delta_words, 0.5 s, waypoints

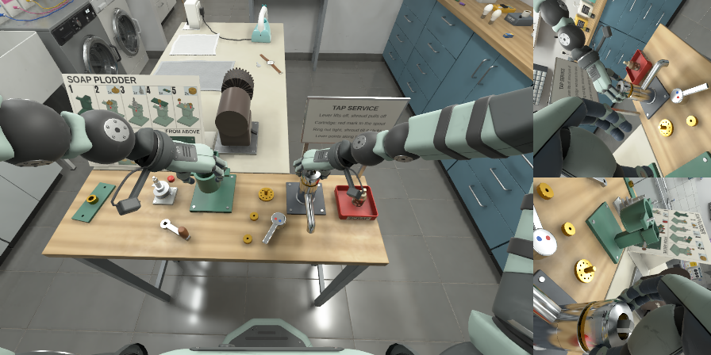R 124 514 395, 7 96 28, -96 -2 28, 48, tips 13 9 104, 20 70 105, 5 70 105, -9 36 47. L -128 386 287, -7 96 28, -97 0 -24, 40, tips 13 -13 105, 20 -65 105, 5 -66 105, -8 -33 55. Base. Head 0 53. Camera 645, 0 80 60, 100 0 0

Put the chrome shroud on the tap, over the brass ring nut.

R down 10 close 15t501522496i499489499m500488497r500500501 L right 0 open 1t500501500m500500500r500500500 B500500500
